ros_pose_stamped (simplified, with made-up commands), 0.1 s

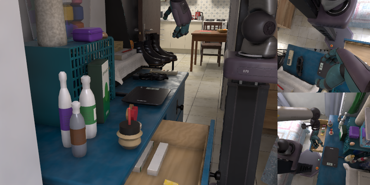R 102 -310 1166, -63 -59 -50, -10 71 -70, 58, tips 15 11 125, 21 83 125, 4 85 125, -12 85 122, -27 83 111. Camera 1136 -111 1225, -91 -29 -31, -31 95 0
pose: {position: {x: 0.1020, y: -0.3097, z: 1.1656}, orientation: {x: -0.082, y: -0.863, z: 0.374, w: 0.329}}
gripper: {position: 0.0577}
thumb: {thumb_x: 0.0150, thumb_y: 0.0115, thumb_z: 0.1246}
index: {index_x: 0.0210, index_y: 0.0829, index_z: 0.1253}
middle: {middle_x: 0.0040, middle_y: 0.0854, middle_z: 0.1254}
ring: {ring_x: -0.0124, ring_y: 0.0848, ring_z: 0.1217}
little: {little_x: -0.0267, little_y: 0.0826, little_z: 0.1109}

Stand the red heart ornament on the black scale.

pose: {position: {x: 0.1115, y: -0.3064, z: 1.1619}, orientation: {x: -0.236, y: -0.844, z: 0.384, w: 0.292}}
gripper: {position: 0.0458}
thumb: {thumb_x: 0.0160, thumb_y: 0.0215, thumb_z: 0.1236}
index: {index_x: 0.0210, index_y: 0.0769, index_z: 0.1253}
middle: {middle_x: 0.0040, middle_y: 0.0794, middle_z: 0.1244}
ring: {ring_x: -0.0125, ring_y: 0.0843, ring_z: 0.1217}
little: {little_x: -0.0272, little_y: 0.0858, little_z: 0.1096}
